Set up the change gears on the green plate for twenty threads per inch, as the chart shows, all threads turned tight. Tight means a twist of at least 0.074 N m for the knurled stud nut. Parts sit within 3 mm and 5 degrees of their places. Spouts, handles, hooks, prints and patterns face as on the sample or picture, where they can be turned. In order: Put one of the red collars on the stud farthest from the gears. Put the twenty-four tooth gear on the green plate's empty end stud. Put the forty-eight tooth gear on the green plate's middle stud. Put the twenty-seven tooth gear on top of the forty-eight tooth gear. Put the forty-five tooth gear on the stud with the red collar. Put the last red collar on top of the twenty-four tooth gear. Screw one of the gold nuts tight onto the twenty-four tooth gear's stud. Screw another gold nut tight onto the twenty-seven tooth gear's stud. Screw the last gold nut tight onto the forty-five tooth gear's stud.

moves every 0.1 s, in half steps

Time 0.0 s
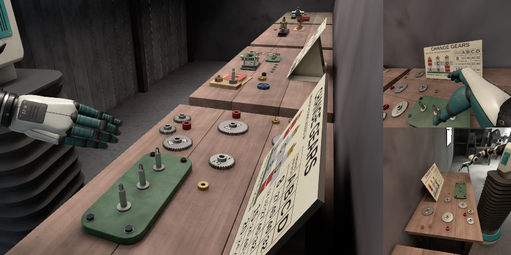C526 R448567382539563567591487460096t515488623i521606624m504606625r487607622l472604602e337531326

R501498504
B500502500
B499508502
B497516503
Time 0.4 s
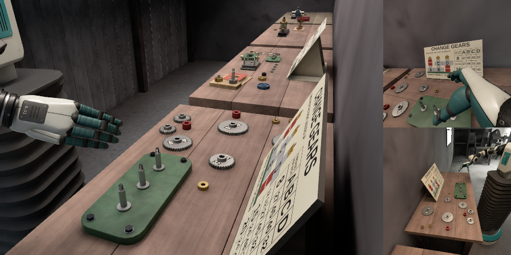C526 R449567383539563567591487460096t515488623i521606624m504606625r487607622l472604602e338531327

B495524505
B494532506
B493540508
R502496508 B492546510
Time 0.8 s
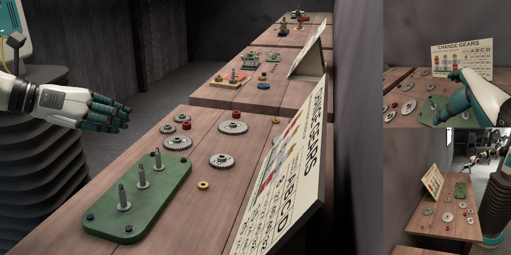C526 R450567400537563568592487462096t515488623i521606624m504606625r487607622l472604602e340532339

B490551511
B489556511
B489561512
B489563513
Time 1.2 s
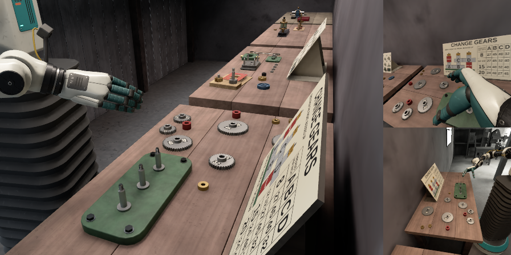C526 R452567426535563569593487465096t515488623i521606624m504606625r487607622l472604602e344531361

B488564513
B488564513
B488565513
B488562513
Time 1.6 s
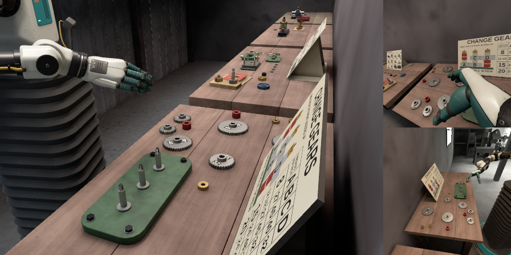C526 R454567457532563570594487469096t515488623i521606624m504606625r487607622l472604602e348531388

B488560512
B489556512
B491551511
B492545509
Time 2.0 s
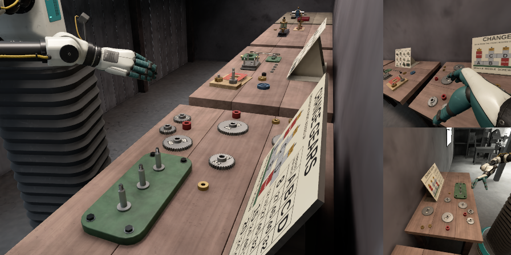C526 R454567483530563571595487472096t515488623i521606624m504606625r487607622l472604602e351530411

B493539507
B494532506
B496524505
B497515504
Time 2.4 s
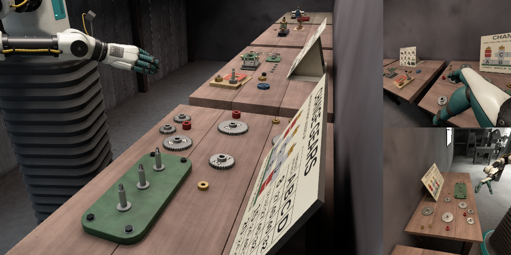C526 R454567497529563572595487473096t515488623i521606624m504606625r487607622l472604602e352530425

B499507502
hold
hold
hold
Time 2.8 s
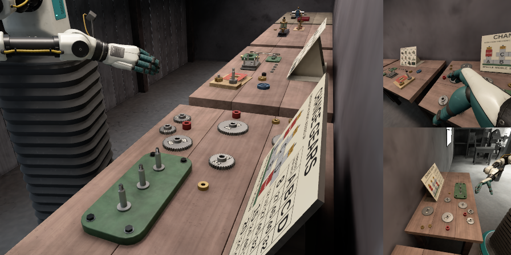C526 R454567497529563572595487473096t515488623i521606624m504606625r487607622l472604602e352530426

hold
hold
hold
R501498504i498500500m500487500r500495501
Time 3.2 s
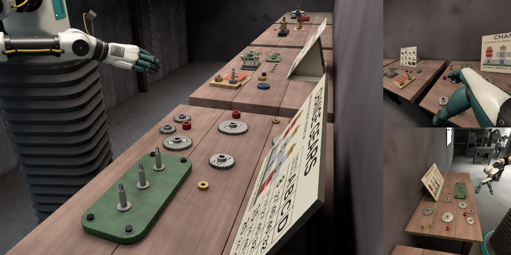C526 R454567498529563572595487473096t515488623i521606624m504606625r487607622l472604602e352531427

Ri496500500m500461491r500472499l501485506
Ri495500500m501443468r501440477l505454502
Rm502453453r502441452l507436478
Ri498500500m502476459r505465447l506452454
